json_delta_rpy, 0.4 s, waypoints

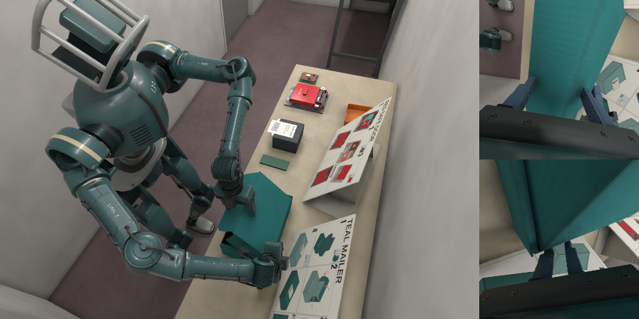R 608 -151 880, 8 57 -82, -22 81 54, 20. L 455 -97 991, 15 -1 -99, 99 1 15, 80. Base. Camera 666 -469 1833, -28 53 -80, 92 39 -6

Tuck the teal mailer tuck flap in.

{"right": {"position": {"x": -8.9, "y": -0.5, "z": -1.3}, "rotation": {"roll": -0.1, "pitch": -0.1, "yaw": -0.1}}, "left": {"position": {"x": 10.2, "y": -0.2, "z": -19.9}, "rotation": {"roll": 0.1, "pitch": -0.2, "yaw": 0.0}, "grip": 0.67}}
